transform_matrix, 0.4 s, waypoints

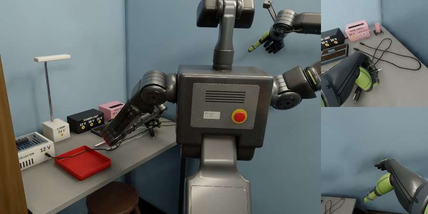R 324 -208 497, 60 44 -67, 64 -77 7, 96, tips 15 -12 123, 21 106 124, 4 106 125, -13 107 122, -28 104 102. L 527 236 23, 36 -26 -90, -60 -80 -1, 1, tips 18 -34 107, 19 -54 109, 7 -45 61, -10 -43 55, -22 -43 50. Base. Camera -836 171 624, 94 3 -33, 4 -100 2
right matrix: 0.480 0.640 0.600 0.324 0.467 -0.765 0.443 -0.208 0.743 0.068 -0.666 0.497; gripper: 0.096; thumb: 0.015 -0.012 0.123; index: 0.021 0.106 0.124; middle: 0.004 0.106 0.125; ring: -0.013 0.107 0.122; little: -0.028 0.104 0.102
left matrix: 0.717 -0.599 0.357 0.527 -0.539 -0.801 -0.261 0.236 0.443 -0.005 -0.897 0.023; gripper: 0.001; thumb: 0.018 -0.034 0.107; index: 0.019 -0.054 0.109; middle: 0.007 -0.045 0.061; ring: -0.010 -0.043 0.055; little: -0.022 -0.043 0.050
base: 0.000 0.000 0.000

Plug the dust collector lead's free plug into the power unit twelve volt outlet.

right matrix: 0.479 0.640 0.600 0.324 0.467 -0.765 0.443 -0.208 0.743 0.068 -0.666 0.497
left matrix: 0.717 -0.599 0.357 0.526 -0.537 -0.801 -0.265 0.236 0.444 -0.001 -0.896 0.025; gripper: 0.000; thumb: 0.019 -0.045 0.100; index: 0.022 -0.039 0.099; middle: 0.007 -0.045 0.062; ring: -0.010 -0.042 0.056; little: -0.022 -0.042 0.051
